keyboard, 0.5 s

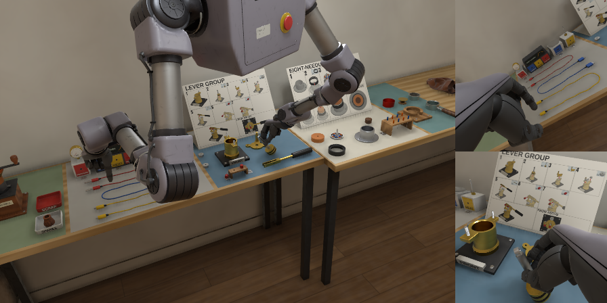R 95 822 1439, -43 89 -12, -34 -4 94, 7, tips 15 35 124, 21 58 125, 5 56 125, -12 43 55, -28 40 51. L -421 639 984, 0 100 0, 46 0 -89, 14, tips 15 -26 124, 22 -66 126, 5 -44 74, -11 -40 66, -27 -38 59. Base. Camera 1669, -4 51 86, 100 8 0

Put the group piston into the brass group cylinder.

R> d6 s1 k3 q4 j7 x7
